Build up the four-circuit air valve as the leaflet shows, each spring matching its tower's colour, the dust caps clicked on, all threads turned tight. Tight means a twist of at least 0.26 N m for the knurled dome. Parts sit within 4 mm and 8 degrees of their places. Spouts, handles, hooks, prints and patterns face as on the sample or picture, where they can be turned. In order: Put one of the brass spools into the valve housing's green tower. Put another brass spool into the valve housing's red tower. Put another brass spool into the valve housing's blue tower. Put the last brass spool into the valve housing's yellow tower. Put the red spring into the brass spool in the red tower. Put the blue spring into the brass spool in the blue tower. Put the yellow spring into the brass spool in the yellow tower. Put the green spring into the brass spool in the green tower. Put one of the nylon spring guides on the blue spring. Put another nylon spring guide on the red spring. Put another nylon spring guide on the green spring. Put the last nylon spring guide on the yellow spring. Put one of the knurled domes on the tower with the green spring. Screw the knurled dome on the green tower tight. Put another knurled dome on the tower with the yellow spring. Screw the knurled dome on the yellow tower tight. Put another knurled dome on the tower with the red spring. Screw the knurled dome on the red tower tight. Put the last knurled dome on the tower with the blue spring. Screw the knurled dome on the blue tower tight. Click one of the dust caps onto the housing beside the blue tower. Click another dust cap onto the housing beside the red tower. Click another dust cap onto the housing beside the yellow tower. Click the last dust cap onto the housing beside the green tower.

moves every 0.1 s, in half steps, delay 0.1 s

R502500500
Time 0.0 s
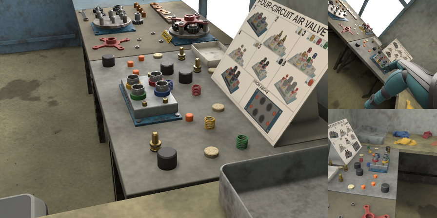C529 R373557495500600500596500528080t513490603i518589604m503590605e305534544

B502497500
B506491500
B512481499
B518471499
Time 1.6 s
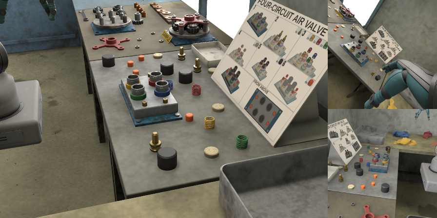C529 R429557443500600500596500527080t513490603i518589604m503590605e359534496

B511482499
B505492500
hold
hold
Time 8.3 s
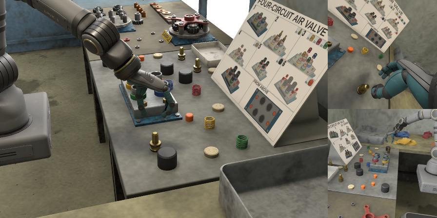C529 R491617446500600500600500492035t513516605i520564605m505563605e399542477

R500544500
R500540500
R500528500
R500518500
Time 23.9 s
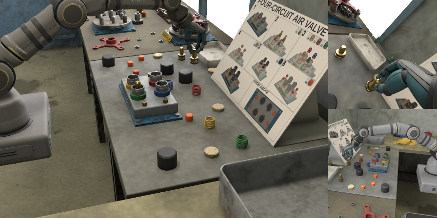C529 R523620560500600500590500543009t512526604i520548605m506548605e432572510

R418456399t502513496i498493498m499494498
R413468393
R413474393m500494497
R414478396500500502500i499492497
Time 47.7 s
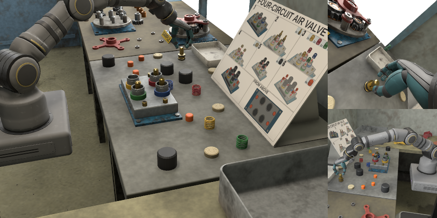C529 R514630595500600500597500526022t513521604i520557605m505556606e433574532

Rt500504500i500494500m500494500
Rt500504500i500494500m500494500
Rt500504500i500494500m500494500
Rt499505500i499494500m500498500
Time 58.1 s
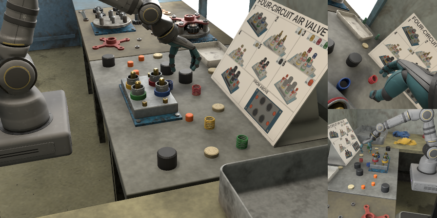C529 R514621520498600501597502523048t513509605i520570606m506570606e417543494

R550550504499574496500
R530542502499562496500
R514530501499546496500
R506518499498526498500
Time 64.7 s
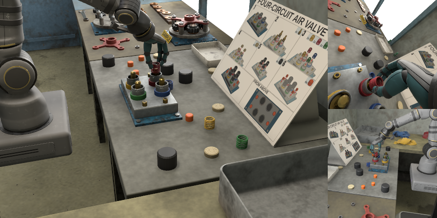C529 R491617521500600500574501567022t513520604i520555605m506554605e403540487

R502510498500550498500
R502510498500550498500
R502508500500542498500
R500510500
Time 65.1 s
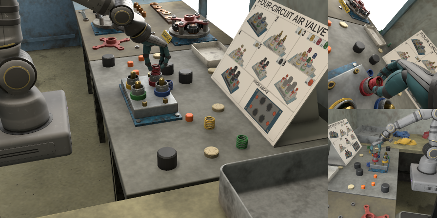C529 R491619521500600499590500544022t513520604i520555605m506554605e401540487

R500510500
R500512500
hold
R502506498
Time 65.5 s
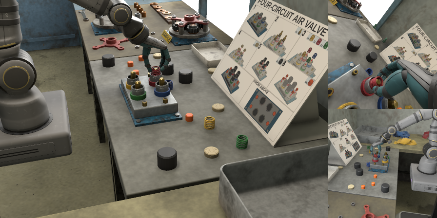C529 R491621521500600500594500534022t513520604i520555605m506554605e400540487

hold
hold
hold
R500500500500498502500t500504500i499498500m500498500
R500500500500496500500t500499500i500499500m500499500
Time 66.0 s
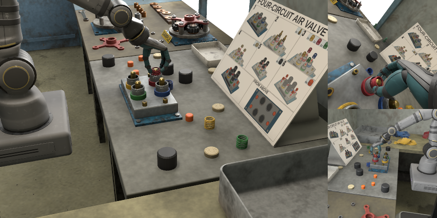C529 R491621521500600500594500534022t513520604i520555605m506554605e401540487

Ri500501500m500501500
Rt500499500i500502500m500502500
Rt500499500i500503500m500503500
Rt500497500i500503500m500503500
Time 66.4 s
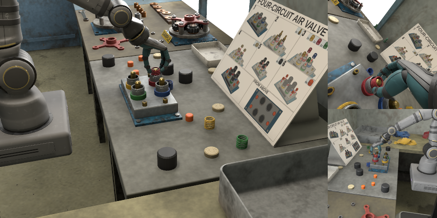C529 R491621521500600500593500536026t513518604i520556605m506556605e401540487

Rt500495500i500506500m500507500
Rt500498500i500506500
R502498498t500499500m500505500
R502496498t500494500i500508500m500508500
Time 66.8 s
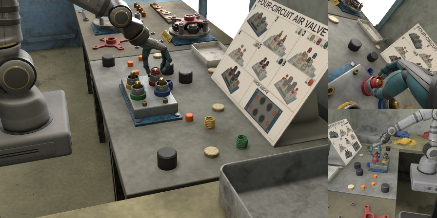C529 R491621521500600500593500536035t512514604i520562605m506562605e401540487

R502492498
R500486500
R500480500
R502474500
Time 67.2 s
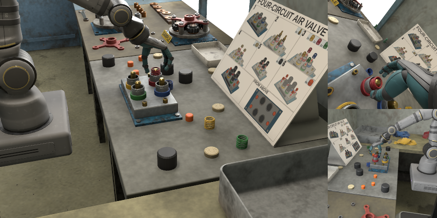C529 R491620521501600500593500536048t512509604i520569606m506569606e400540487

R506470503502508502500
R509470508502520502500
R514478513500538502500
R519488518500558500500
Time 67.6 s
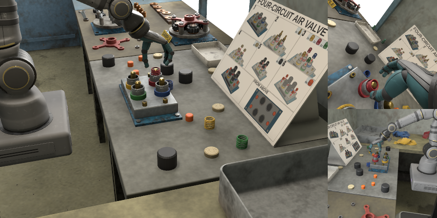C529 R491616522500600500595500532049t512508604i520570605m506570606e399540487

R526500523500572500500
R530510526500580498500
R532520526500582498500
R530532526501582496500
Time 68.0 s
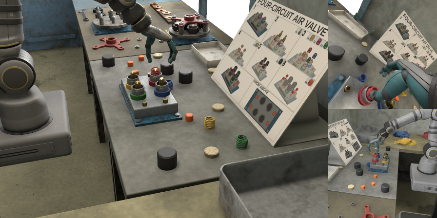C529 R495615526498600500600502496049t512508604i520570605m506570606e404540490

R526540523501582496500
R521544518500582498500e571530556
R514546511500582498500
R509544508500580498500
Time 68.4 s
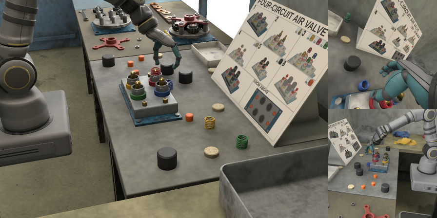C529 R499621530500600500587501450049t512508604i520570605m506570606e417544498

R505538505500580498500
R504532503500580500500
R502524500500574500500
R500518498500562500500
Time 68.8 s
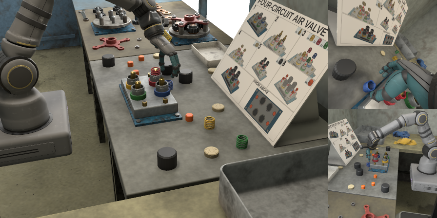C529 R500628531500600501554500416049t512508604i520570605m506570606e426550507

R500512498500542500500
R500508500500522500500
hold
hold
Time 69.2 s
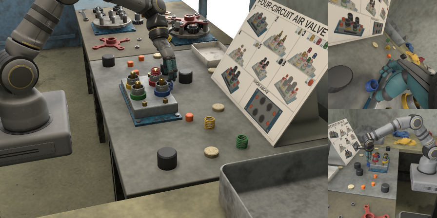C529 R500631531501600500527500404049t512508604i520570605m506570606e432556511

hold
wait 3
R500508498t500506500i500495500m499495500
R501518496
R501526496t500506500i500495500m500495500
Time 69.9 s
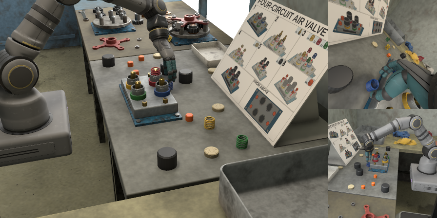C529 R500631531501600500527500404044t512511605i520568606m505568606e432556512

R500526498t500505500i500495500m500495500
R500522498t500504500i500494500m500494500
R500516500t500504500i500494500m500494500
Rt500504500i500494500m500494500
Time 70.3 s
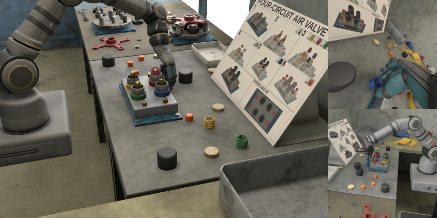C529 R500636531501600500527500404031t513517605i520561606m505561606e433557512

Rt500504500i500494500m500494500
R500500498t500504500i500494500m500494500
Rt500501499i500498499m500499499
Rt501506499i499498499m500498499
Rt501511498i499497499m500497498
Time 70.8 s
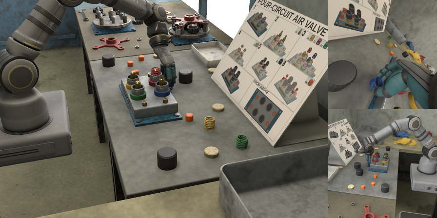C529 R500636531501600500527500404024t512518605i521555606m505555606e433557513

Rt501512497i499495499m500495498
hold
Rt501511497i499493498m500494498
Rt500507499i499495499m500496499
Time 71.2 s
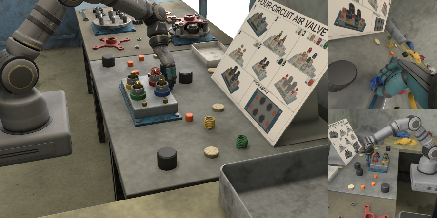C529 R500637531501600500527500404022t513521604i520556606m505555605e433557513

R500496498
R500488498t500508499
R500470498500494500500
R501450496500484500500
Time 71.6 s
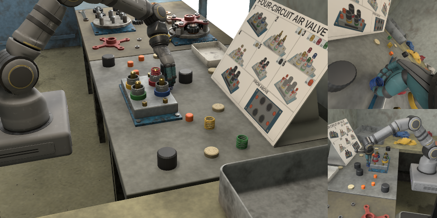C529 R500636531501600500527500404023t513520604i520555606m506555605e433557512

R500424492500468500500
R497402483500450500500
R494392466500438502500
R490392445500432502500t501510498
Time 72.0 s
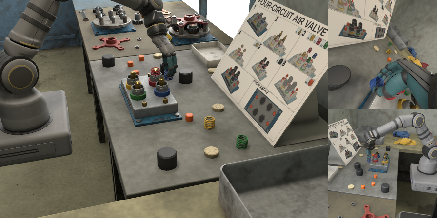C529 R500625530501600500542500409023t513520605i520555606m506555605e427551508

R487408422500430500500t501511497i500494498m500495498
R482432403500430500500t501512497
R481462399498430500500
R482492405498430500500
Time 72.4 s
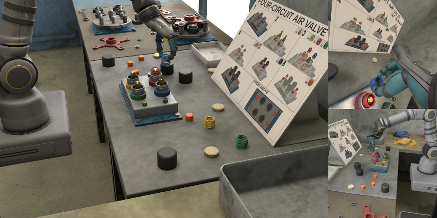C529 R498609518500600501574501433022t513520604i521555605m506555605e412542495

R486514426498436500500
R491528451500446500500
R497528475500462500500
R500522490
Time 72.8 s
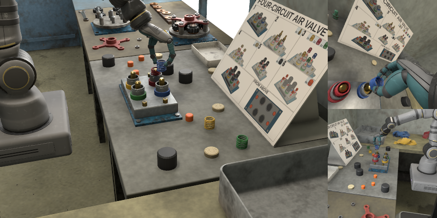C529 R495609505500600500594500465022t513520604i521555605m506555605e399540487

Rt501508498i499496499m499496499
R502506498500498502500
hold
R502500500
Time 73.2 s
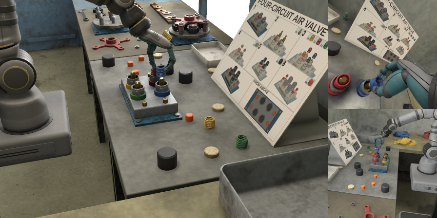C529 R495612504500600500597500474022t513520604i521555605m505555605e398540486

hold
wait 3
R502502498
R502506498
R502510498
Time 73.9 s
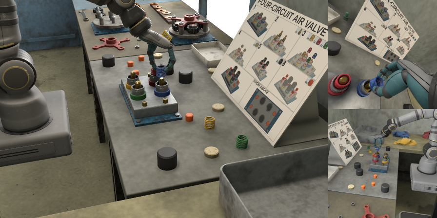C529 R495612504499600500597501474022t513520604i521555605m505555605e399540486

R502512500
R502512500
R502512500
R500512498
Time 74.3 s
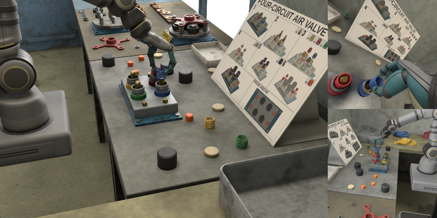C529 R495614504499600500597501474022t513520604i521555605m505555605e399540487

R500514498500502500500
R500514498500516500500
R502514500500532500500
R502512500500544500500
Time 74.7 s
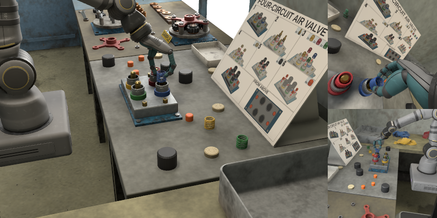C529 R495616504499600500596501472022t513520604i521555605m505555605e400540487

R502510498500548500500
R500510498500550500500
R500510498498546500500
R500510500498532500500
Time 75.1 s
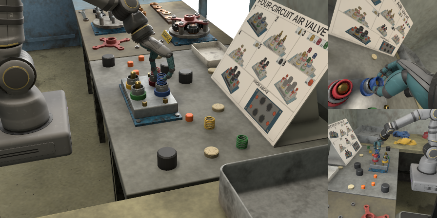C529 R495619504499600500585501447022t513520604i521555605m505555605e405540489

R500510500500518500500
R502510500
R502510498
R502508498
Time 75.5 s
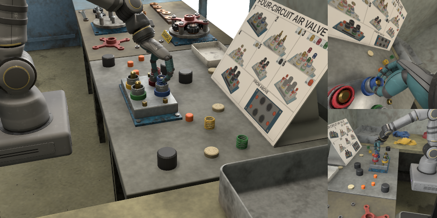C529 R495620504500600500576500435022t513520604i521555605m505555605e408541491

hold
hold
R500500498500498500500t500506499i499497499m500497499
R500500498500496500500t500502500i500499500m500499500
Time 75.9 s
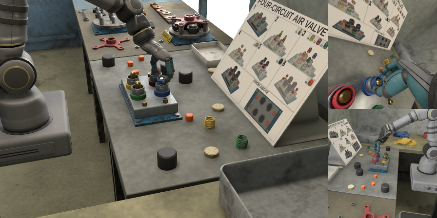C529 R495621504500600500576500435022t513520604i521555605m505555605e408541491

R500500498500496500500t500499500i500501500m500501500
Rt500499500i500501500m500502500
R502500500500498500500t500498500i500502500m500502500
Rt500498500i500503500m500503500
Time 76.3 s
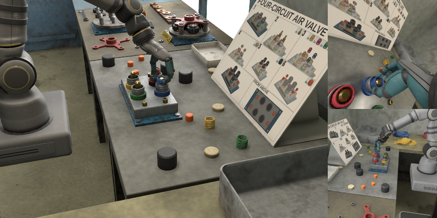C529 R495621504500600500577500437026t513518604i521557605m505556606e408541491

Rt500495500i500507500m500507500
Rt500497500
R500496500t500498500m500505500
R500490500t500494500i500508500m500508500
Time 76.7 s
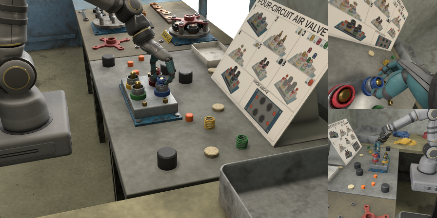C529 R495621504500600500578500437036t513514604i521563605m505563606e408541491

R503480496
R508468491
R523464476500496500500
R541470457500490500500
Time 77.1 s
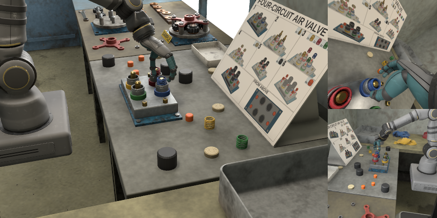C529 R496617503500600500578500437048t512509604i521570605m505570606e407541491

R561484436500482500500
R576498421500472500500
R586508415500464500500
R589516409500460498500
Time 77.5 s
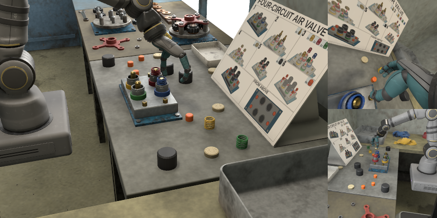C529 R506615493499600500585501447049t512509604i521570605m505570606e409541490

R587526409500460498500
R584536412498460498500
R574546423498460498500
R559554438500460498500
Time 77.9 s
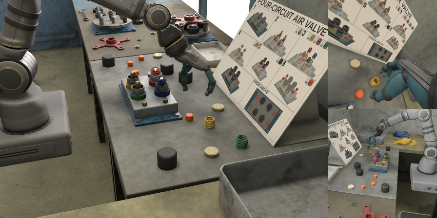C529 R521620478499600500595501468049t512509604i521570605m505570606e420544488

R541556457500462498500
R523550474500468498500
R511538488500478498500
R505524497
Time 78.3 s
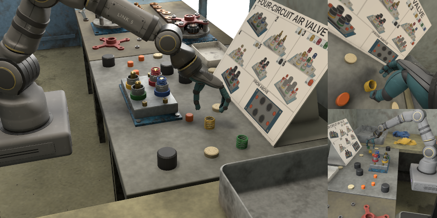C529 R527629471500600500599500488049t512509604i521570605m505570606e430549480

R502512500
hold
hold
hold
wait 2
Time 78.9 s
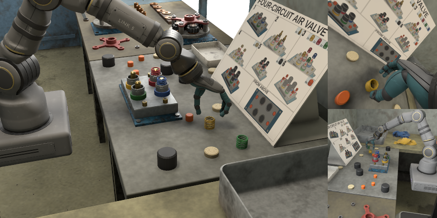C529 R528631471500600500600500492049t512509604i521570605m505570606e431550478

R500510500t500506500i499495500m500495500
R500520500
R500528500t500506500i500495500m500495500
R502528500t500504500i500495500m500494500
R500524500t500504500i500495500m500494500
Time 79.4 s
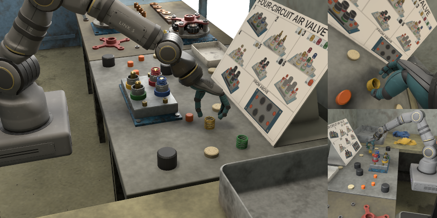C529 R528633471500600500600500491039t513514605i520566605m505565606e432551478

R502516500t500504500i500495500m500494500
Rt500504500i500495500m500494500
Rt500504500i500495500m500494500
R500500500t500504500i500495500m500494500
